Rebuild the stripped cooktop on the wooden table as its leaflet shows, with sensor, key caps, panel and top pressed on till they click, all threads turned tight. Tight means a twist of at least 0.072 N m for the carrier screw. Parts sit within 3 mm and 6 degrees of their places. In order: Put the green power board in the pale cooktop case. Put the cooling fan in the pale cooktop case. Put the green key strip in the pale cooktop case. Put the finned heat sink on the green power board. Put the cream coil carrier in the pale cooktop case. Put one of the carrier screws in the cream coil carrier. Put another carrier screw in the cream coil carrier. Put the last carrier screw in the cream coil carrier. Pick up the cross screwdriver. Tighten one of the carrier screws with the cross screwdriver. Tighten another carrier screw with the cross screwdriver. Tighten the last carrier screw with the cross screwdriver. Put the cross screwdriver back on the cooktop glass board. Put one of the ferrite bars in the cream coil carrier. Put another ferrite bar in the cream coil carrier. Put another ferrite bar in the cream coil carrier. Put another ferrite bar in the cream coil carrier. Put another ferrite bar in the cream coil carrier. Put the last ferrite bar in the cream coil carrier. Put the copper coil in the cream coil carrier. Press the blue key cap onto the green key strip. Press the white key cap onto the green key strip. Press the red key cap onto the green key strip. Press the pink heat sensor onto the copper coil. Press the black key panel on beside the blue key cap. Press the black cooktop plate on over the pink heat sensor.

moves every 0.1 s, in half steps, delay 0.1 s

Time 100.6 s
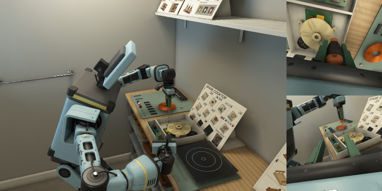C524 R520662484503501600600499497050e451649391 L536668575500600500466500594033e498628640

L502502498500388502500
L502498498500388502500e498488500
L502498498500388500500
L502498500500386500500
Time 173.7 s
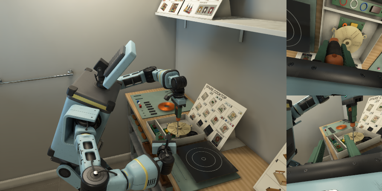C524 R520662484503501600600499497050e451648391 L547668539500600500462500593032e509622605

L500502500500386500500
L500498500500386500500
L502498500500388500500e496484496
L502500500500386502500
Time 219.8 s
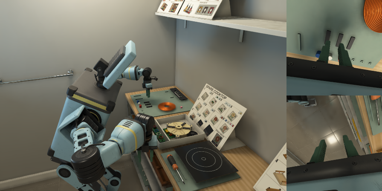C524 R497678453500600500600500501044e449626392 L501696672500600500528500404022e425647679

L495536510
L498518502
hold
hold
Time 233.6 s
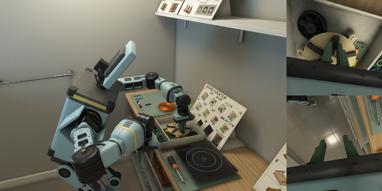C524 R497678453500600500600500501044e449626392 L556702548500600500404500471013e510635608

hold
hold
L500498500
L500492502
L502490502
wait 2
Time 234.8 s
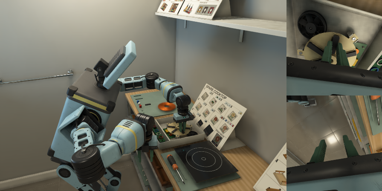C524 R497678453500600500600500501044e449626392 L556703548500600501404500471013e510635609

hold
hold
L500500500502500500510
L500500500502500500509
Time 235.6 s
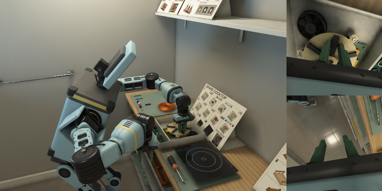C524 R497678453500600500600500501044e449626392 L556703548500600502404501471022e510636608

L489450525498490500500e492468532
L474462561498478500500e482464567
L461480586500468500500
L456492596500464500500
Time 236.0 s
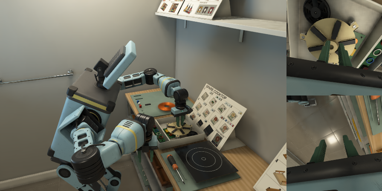C524 R497678453500600500600500501044e449626392 L552694557500600501408501460022e508630616

L456498600500462500500
L456500600500462502500
L456500598500464502500e447492587
L454502600500464502500
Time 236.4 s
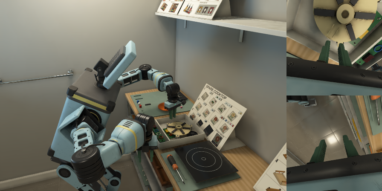C524 R497678453500600500600500501044e449626392 L542694578500600501423501436022e499628638

L454500600500462500500
L456500600500462500500
L456500600500462502500
L456500600500464502500e422510564
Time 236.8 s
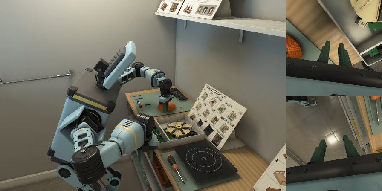C524 R497678453500600500600500501044e449626392 L532694600500600500445500416022e484629657

L456500598502464500500e418512559
L454500598502464500500e413518555
L454502600500464502500e411522549
L456500598500462500500e410524541
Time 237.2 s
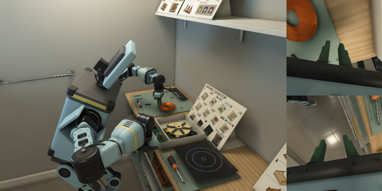C524 R497678453500600500600500501044e449626392 L522694622500600500470500404022e465632670

L456500598500462500500e412526533
L456498598500464500500
L456500600500464500500
L456500600502464502500
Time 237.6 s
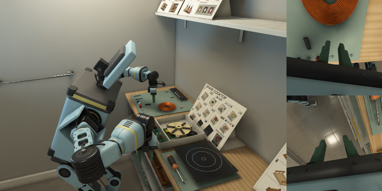C524 R497678453500600500600500501044e449626392 L512694644501600500499500400022e445638678

L459508592502466502500
L466522576500470500500
L475536555500478500500e462520498
L486546529e482516499
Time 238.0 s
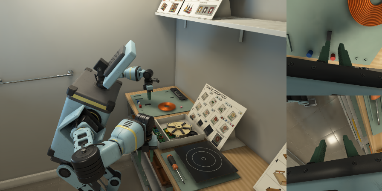C524 R497678453500600500600500501044e449626392 L504697663500600500523499403022e429643680

L497538510502496500500
hold
L500502500
L500500500
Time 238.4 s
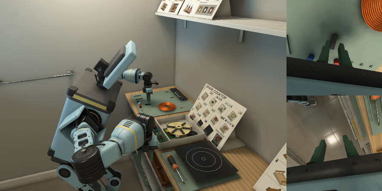C524 R497678453500600500600500501044e449626392 L503703665500600500526500404022e427645679

hold
L496510498500500500503
L490524497498500500500
L490534497
L496534500
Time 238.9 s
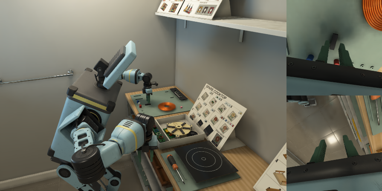C524 R497678453500600500600500501044e449626392 L502706665500600500526500404025e426645679

L500526500
L500512500
hold
hold
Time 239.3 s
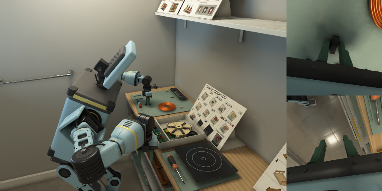C524 R497678453500600500600500501044e449626392 L501711665500600499526500404025e426645679

hold
L500500500500500500475
hold
hold
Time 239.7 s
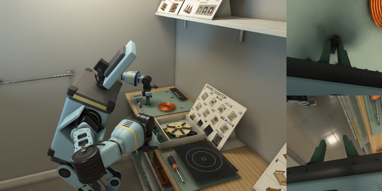C524 R497678453500600500600500501044e449626392 L501711665500600499526500404014e426645679

hold
L500486500
L500462500
L504440492500504500500
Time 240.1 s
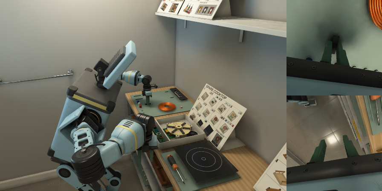C524 R497678453500600500600500501044e449626392 L501709665500600499526499404013e426645679

L511426481500510500500
L520436459500518500500
L534460434500530502500
L543482416500540502500
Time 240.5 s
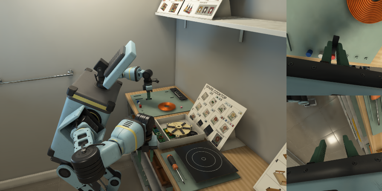C524 R497678453500600500600500501044e449626392 L504695658500600499516499401013e429644680

L547494411500544500500
L547500409500544500500e581472489
L545500410500542500500e583470483
L545500410498542498500e583470477
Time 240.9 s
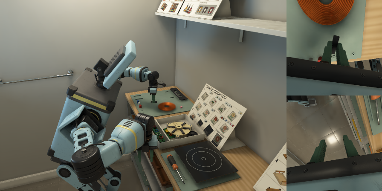C524 R497678453500600500600500501044e449626392 L515693638499600500483500401013e446638678

L545500410498544500500e584474467
L547498411500544500500e586474459
L545500408500542500500e585478455
L545500408500542498500e581482451
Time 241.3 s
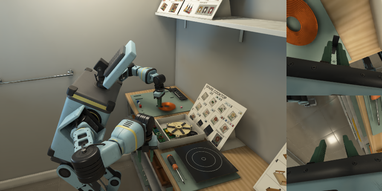C524 R497678453500600500600500501044e449626392 L525694619499600500452500413013e465632670

L545500408498544500500e579484442
L547500411498544500500
L547500411500544498500
L545500410500542498500
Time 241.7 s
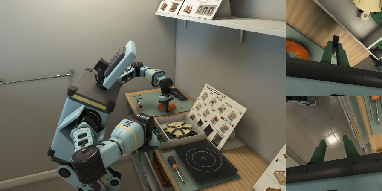C524 R497678453500600500600500501044e449626392 L535693598499600500425499434013e483628657

L545500410500542500500e562492423
L543504414500542500500
L541508420500538498500
L532520440498528498500
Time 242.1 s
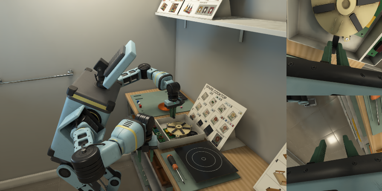C524 R497678453500600500600500501044e449626392 L545694579499600501408499461013e497628641

L518532467498516500500
L507530488
hold
L500502500500500498500
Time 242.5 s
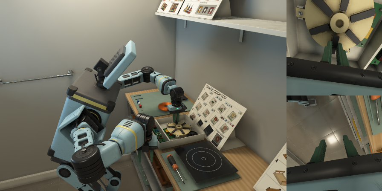C524 R497678453500600500600500501044e449626392 L549700572499600500404499471013e502631632

hold
hold
L498510500
L498518500
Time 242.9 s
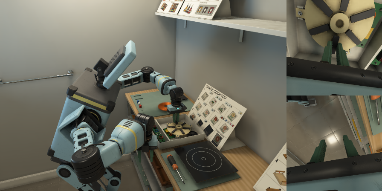C524 R497678453500600500600500501044e449626392 L549700572500600500404500471013e502632632

L500518500
L500512500
L500508500
hold
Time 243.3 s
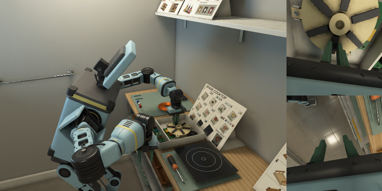C524 R497678453500600500600500501044e449626392 L548703572500600500404500471013e503633632

hold
L500500500500502500510
L500500500500502500509
hold
hold
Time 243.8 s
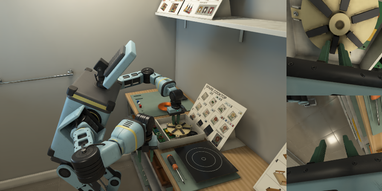C524 R497678453500600500600500501044e449626392 L548704572500600500404500472023e503634632

L500486502500498500500
L500462504e496472502
L497450524500488500500e487466517
L493460558500470500500
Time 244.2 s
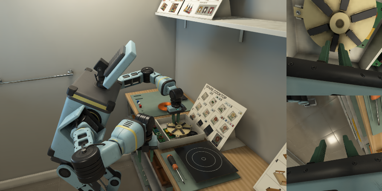C524 R497678453500600500600500501044e449626392 L548700573500600500404500471022e502631633

L491478588500456500500
L490490600500450502500
L488498603500448502500
L488500603500446500500e448502563
